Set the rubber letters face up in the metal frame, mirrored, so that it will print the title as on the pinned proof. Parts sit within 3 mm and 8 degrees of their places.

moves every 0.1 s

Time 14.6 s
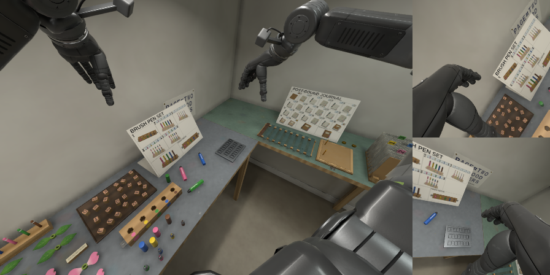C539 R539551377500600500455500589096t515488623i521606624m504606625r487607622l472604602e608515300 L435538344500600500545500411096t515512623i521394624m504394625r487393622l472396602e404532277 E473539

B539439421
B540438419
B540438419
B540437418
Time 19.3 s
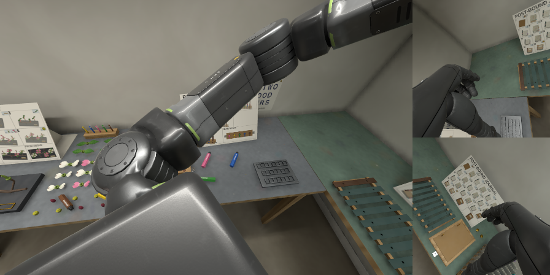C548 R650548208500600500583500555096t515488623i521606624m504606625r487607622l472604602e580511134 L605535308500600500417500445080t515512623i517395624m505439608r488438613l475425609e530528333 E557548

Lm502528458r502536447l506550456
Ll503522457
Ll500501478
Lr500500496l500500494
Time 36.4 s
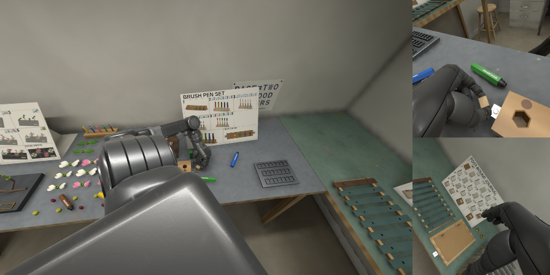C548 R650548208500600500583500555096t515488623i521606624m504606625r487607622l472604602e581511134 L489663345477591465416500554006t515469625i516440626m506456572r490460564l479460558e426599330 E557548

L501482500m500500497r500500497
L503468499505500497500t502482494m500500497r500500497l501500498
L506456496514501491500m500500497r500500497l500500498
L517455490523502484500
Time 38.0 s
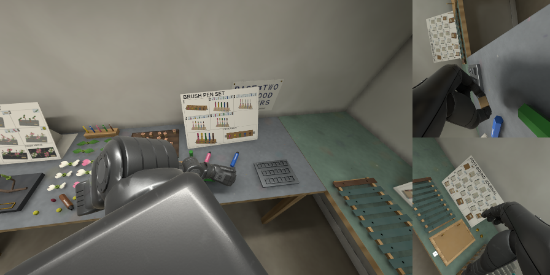C548 R650548208500600500583500555096t515488623i521606624m504606625r487607622l472604602e581511135 L527656333546564562420500559007t515469624i515440626m506455563r490458556l478458551e416611291 E557548

hold
hold
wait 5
L500501501
L500503501
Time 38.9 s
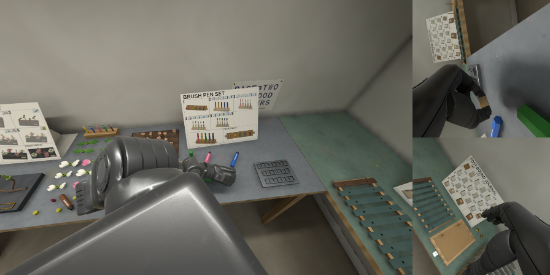C548 R650548208500600500583500555096t515488623i521606624m504606625r487607622l472604602e581511135 L527657333546564561420500560007t515469624i515440626m506455563r489458556l478458551e416611292 E557548

L500504501
L501505501
L501506502
L501507502
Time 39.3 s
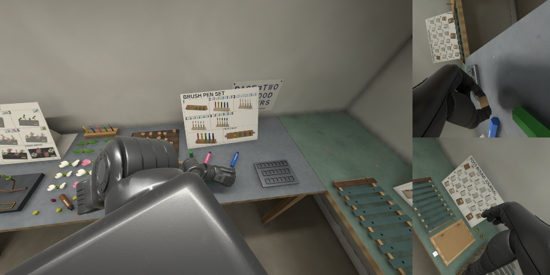C548 R650548208500600500583500555096t515488623i521606624m504606625r487607622l472604602e581511135 L527658333546564561420500560007t515469624i515440626m506455563r489458556l478458551e416611292 E557548

L500507501
L500506500
L500506501
L501506501
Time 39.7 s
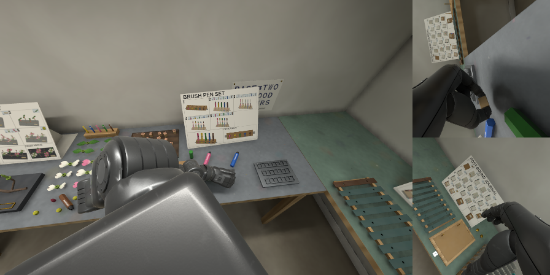C548 R650548208500600500583500555096t515488623i521606624m504606625r487607622l472604602e581511135 L527661333546564561420500560007t515469624i515440626m506455563r489458556l478458551e416611293 E557548

L501507501
L500507501
L500507501
L500505501
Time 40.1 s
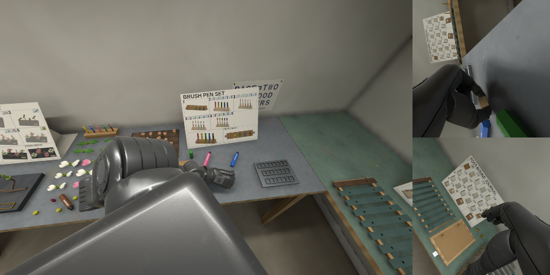C548 R650548208500600500583500555096t515488623i521606624m504606625r487607622l472604602e581511135 L527664333546564562420500560007t515469624i515440626m506455563r489458556l478458551e417611294 E557548

hold
hold
hold
Lt501487496i502513496
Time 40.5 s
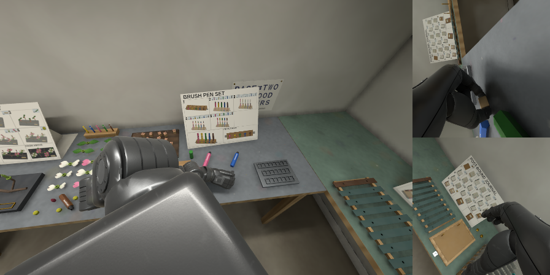C548 R650548208500600500583500555096t515488623i521606624m504606625r487607622l472604602e581511135 L527665333546564561420500560007t515469624i515440626m506455563r489458556l478458551e417611294 E557548

Lt501495499i501504499
Lt500501500i500499500
Lt500501500i500499500
Lt500502500i500499500
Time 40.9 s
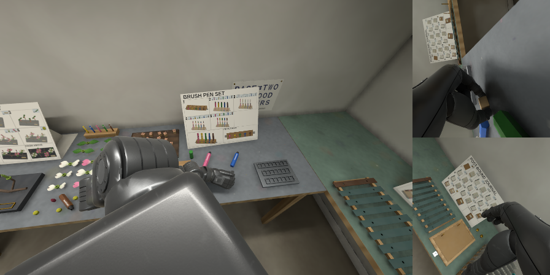C548 R650548208500600500583500555096t515488623i521606624m504606625r487607622l472604602e581511135 L527665333546564561420500560009t515470625i515438626m506455563r489458556l478458551e417611294 E557548

Lt500502500i499498500
Lt500505500i499493500m500500502r500501501l500501501
Lt501506500i500491500r501503503l500500503
L501500501t501503500i500492499m500501507r500502506l500501504
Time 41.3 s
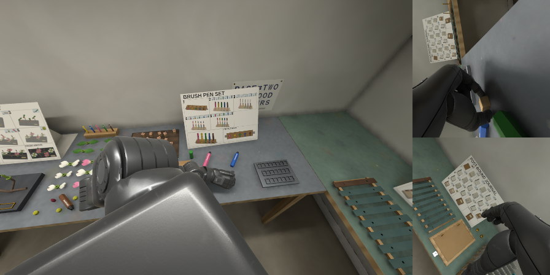C548 R650548208500600500583500555096t515488623i521606624m504606625r487607622l472604602e581511135 L527665333546564561420500560017t514475625i515432626m506455564r490459557l478459552e417611294 E557548

Li500497499m500501504l501503504
L501499501i500500499m500501507r500500503l501502504
L501492501498500501500t501499500i500502500m500500505r500500502l500500503
L501484502495500503500m500501504r500500502l500499503e502502497
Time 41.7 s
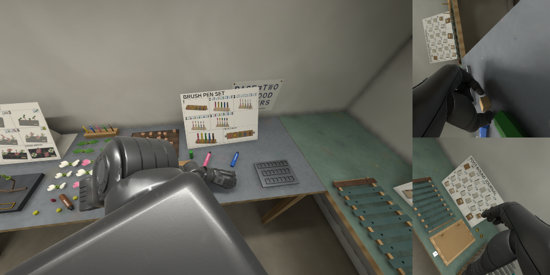C548 R650548208500600500583500555096t515488623i521606624m504606625r487607622l472604602e581511135 L527664333545565561420500560018t515476624i515429625m506457572r490460563l478461557e417611294 E557548

L502482503487500510500m500500502r500500502l501500502
L503486504478500517500r500500502l501500501
L505489506472500521500r500500502l501501501
L505490507469500523500
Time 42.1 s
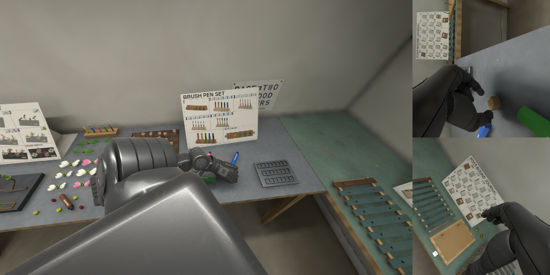C548 R650548208500600500583500555096t515488623i521606624m504606625r487607622l472604602e581512135 L527659333532585542420500560017t515476624i515430625m507457574r490460565l479461559e423614302 E557548

L505492509468500524500
L505493509468500524500e543499553
L506495510468500524500e549500546
L507497510469500523500e552501538
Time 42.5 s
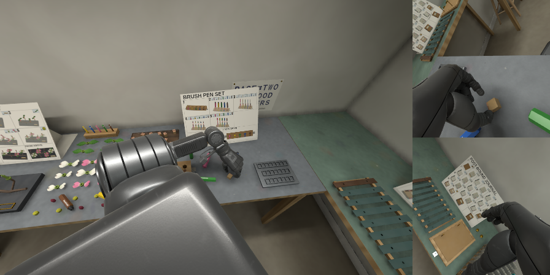C548 R650548208500600500583500555096t515488623i521606624m504606625r487607622l472604602e581512134 L528657334506600508420500559017t515476624i515430625m507457574r490460566l479461560e438614322 E557548

L508499511470500523500e553500532
L507501510472500521500e551500523
L505502507477500517500
L503503504484500512500
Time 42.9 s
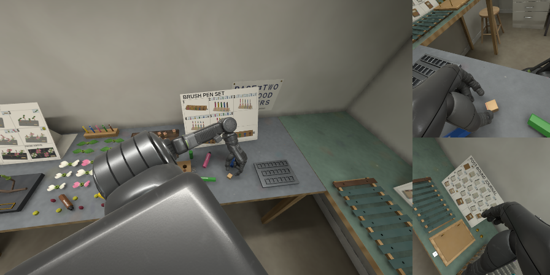C548 R650548208500600500583500555096t515488623i521606624m504606625r487607622l472604602e581511134 L529657336475591466420500559017t515476624i515430625m507457574r490460566l479461560e457614332 E557548

L501502501492500506500
hold
hold
hold
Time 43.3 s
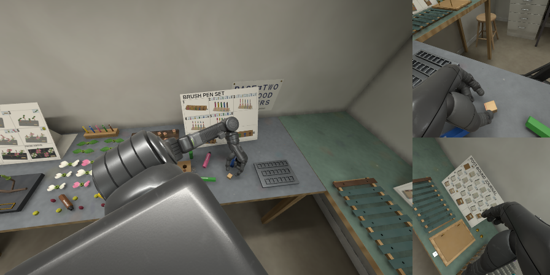C548 R650548208500600500583500555096t515488623i521606624m504606625r487607622l472604602e581511134 L529657336470586459420500559017t515476624i515430625m507457574r490460566l479461560e461614333 E557548

hold
Lt500499500
Lt500494499i501505500m500500499r500499499l500500499
Lt500499500i500501500m500500501r500499500
Lt500496499i500503499m500500501
Lt499502500i499499500r500500501
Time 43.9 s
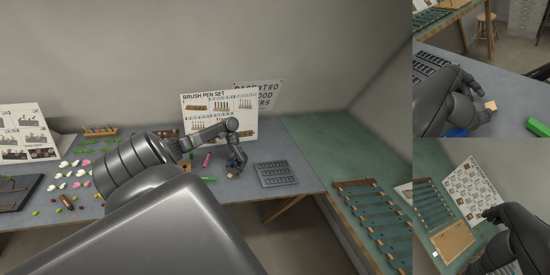C548 R650548208500600500583500555096t515488623i521606624m504606625r487607622l472604602e581511134 L529657336471587460419500559013t516473624i515433625m507457574r490459566l479461559e461614333 E557548

hold
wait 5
L499501500
L498503500
L497505499
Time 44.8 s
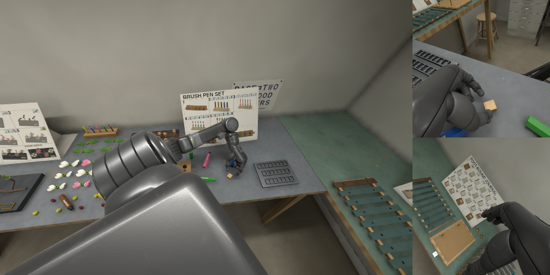C548 R650548208500600500583500555096t515488623i521606624m504606625r487607622l472604602e581511134 L529658336471587460419500559015t515474624i515432625m507457574r490460566l479461559e461614333 E557548

L497505499
L498505499
L498505499
L499506498
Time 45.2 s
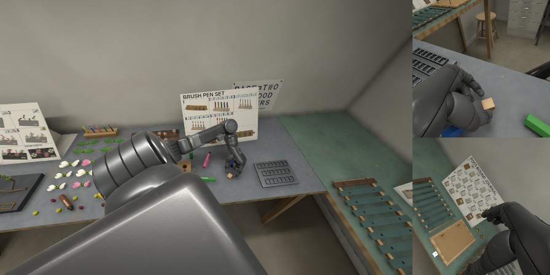C548 R650548208500600500583500555096t515488623i521606624m504606625r487607622l472604602e581511134 L528660336471587460420500559015t515474624i515432625m507457574r490460566l479461559e460615332 E557548

L499506499
L499506499
L498506499
L498505499
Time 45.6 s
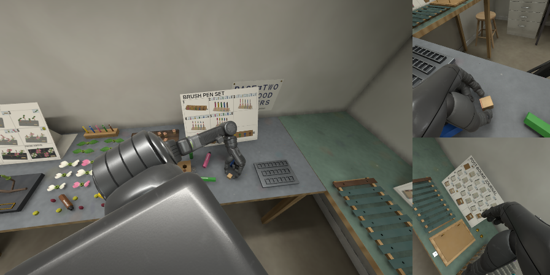C548 R650548208500600500583500555096t515488623i521606624m504606625r487607622l472604602e581511134 L528663335471587460419500559015t515474624i515432625m507457574r490460566l479461559e460615331 E557548

L499504499
L500503499
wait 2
L499500501t500499500i500501500
Lt500496500i500504500
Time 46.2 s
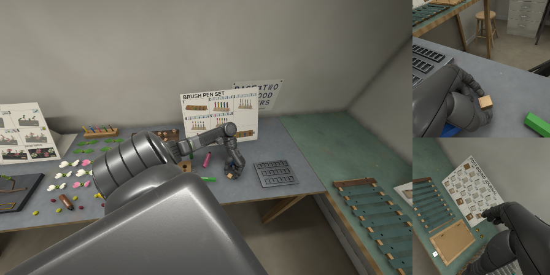C548 R650548208500600500583500555096t515488623i521606624m504606625r487607622l472604602e581512134 L528664335470587460420500559015t515474624i515432625m507457574r490460566l479461559e460616331 E557548

hold
Lt500496500i500504500
Lt500496500i501504500
Li501504500
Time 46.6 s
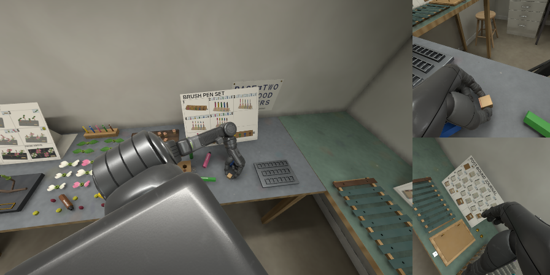C548 R650548208500600500583500555096t515488623i521606624m504606625r487607622l472604602e581511134 L528664335471587460419500559009t516470624i515436625m507457574r490460566l479461559e460616331 E557548

Lt499496500i500505500
Lt500495499i500505499m500500499r500500499
Lt500489496i501510496m500500497r500500497l500499498
L500500500t501483494i503515494l501500497
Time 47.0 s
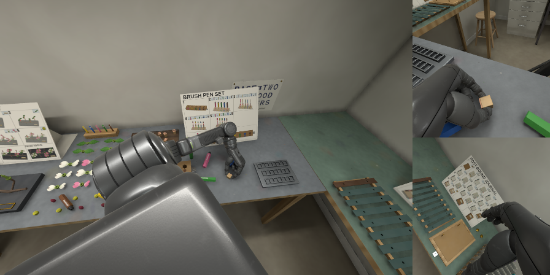C548 R650548208500600500583500555096t515488623i521606624m504606625r487607622l472604602e581511134 L528664335470587460420500559007t516469624i515439625m507457573r490460565l479461559e460616331 E557548

L500499500t501488496i502511496m500500497r500500497l501499497
L500491500t500494499i501505499m500500497r500500497l501499498
L500481500500499500500m500500497r500500497l500500498
L499472500506498496500m500500497r500500497l500500498
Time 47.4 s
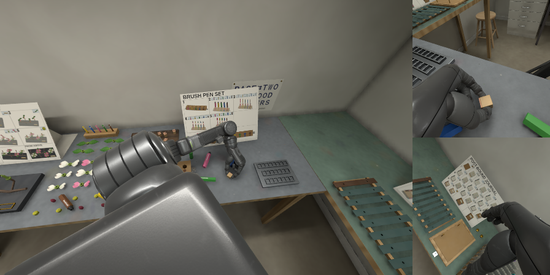C548 R650548208500600500583500555096t515488623i521606624m504606625r487607622l472604602e581511134 L528661335471587460419500559007t515469624i516438625m507457569r490460561l479460555e459615332 E557548

L498468498514496491500m500500497r500500497l500500498
L497467496522494486500
L498468494526492483500t501494498m500500497r500499498l500499498
L501471492528492482500t501492497i501508497e458496481
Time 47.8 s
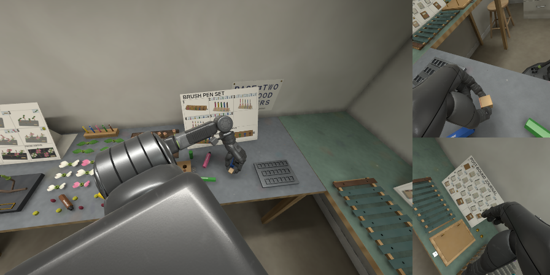C548 R650548208500600500583500555096t515488623i521606624m504606625r487607622l472604602e581512134 L528649335488598482415499553007t515469624i516438625m507456566r490460558l479460553e445612330 E557548

L505473490530492482500t501493498m500499498r500499498e465501476
L510485486531492483500m500499498r500499499l500499499e473508468
L513500484531492484500t501491497i501509497e479515458
L512516486531492485500t501488497i501511497r499499499e482519445
